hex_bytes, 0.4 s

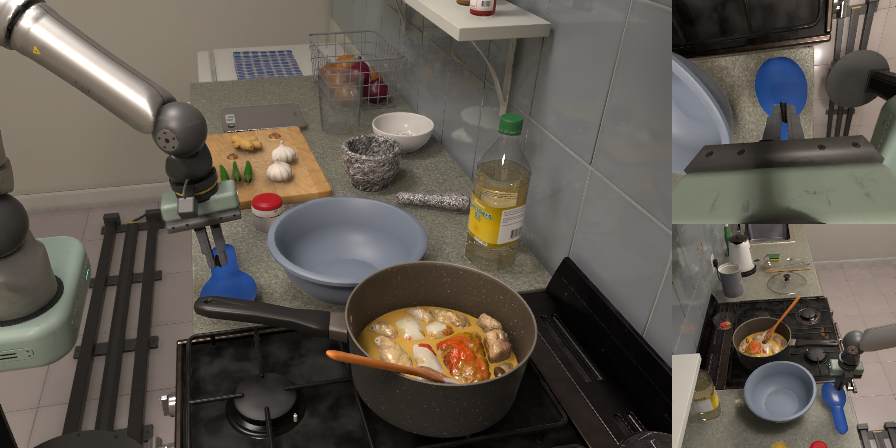R -190 565 813, 13 99 1, -97 13 -18, 8. Camera 649, 0 53 85, 100 0 0

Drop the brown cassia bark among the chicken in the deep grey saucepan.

8547756BE81580F7FDF2C
